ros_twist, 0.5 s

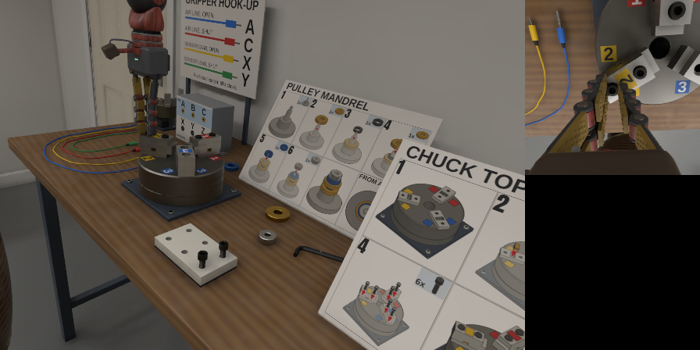R 507 -152 151, 0 0 -100, -40 -92 0, 13. Camera -149 -656 408, 87 28 -41, 35 -93 11

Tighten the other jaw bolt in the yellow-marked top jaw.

twist: {linear: {x: 0.000, y: 0.000, z: 0.000}, angular: {x: -0.01, y: 0.00, z: -2.24}}
gripper: {position: 0.000}
